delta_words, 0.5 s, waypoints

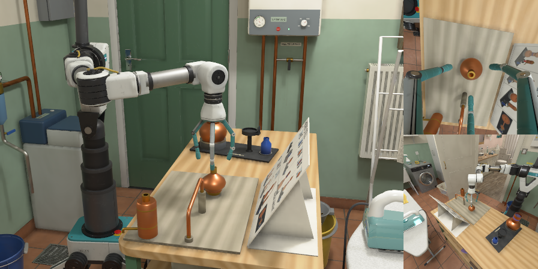R 33 569 1384, 0 100 0, 83 0 -56, 105, tips 0 -59 199, 51 30 200, -51 30 200. Base. Camera 1522, 0 33 95, 100 1 0

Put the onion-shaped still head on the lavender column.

R right 2 down 81 tipaway 0t500500500i500500500m500500500
